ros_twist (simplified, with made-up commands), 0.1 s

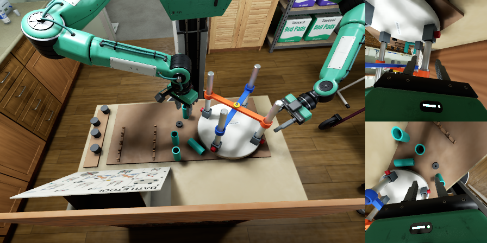R 481 -97 186, 0 1 -100, -72 -70 -1, 45. L 569 245 153, 26 -82 -51, 95 30 0, 50. Base. Camera 916 -107 766, -54 0 -84, 8 100 -5

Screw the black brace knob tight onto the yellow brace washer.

right_twist: {linear: {x: -0.079, y: -0.064, z: -0.224}, angular: {x: 0.04, y: 0.01, z: 1.16}}
right_gripper: {position: 0.045}
left_twist: {linear: {x: 0.000, y: 0.000, z: 0.000}, angular: {x: 0.00, y: 0.00, z: 0.00}}
left_gripper: {position: 0.050}
cmd_vel: {linear: {x: 0.000, y: 0.000}, angular: {z: 0.00}}
